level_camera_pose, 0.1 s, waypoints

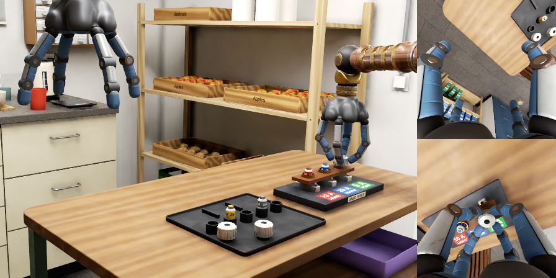R 402 339 1417, 0 100 0, 87 0 -49, 38, tips 0 -29 179, 29 -5 178, 5 29 179, -28 6 178. L -229 114 920, 0 100 0, 76 0 65, 195, tips 0 110 179, 110 0 179, 0 -110 179, -110 0 179. Base. Camera 1283, 1 21 98, 100 -3 0
R600585604500600500587500451038t500500500i500500500m500500500r500500500 L443528480500600500576500565195t500500500i500500500m500500500r500500500 B500500500

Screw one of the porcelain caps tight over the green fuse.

R600581604500600499586500449040t500499500i500501500m499501500r498500500
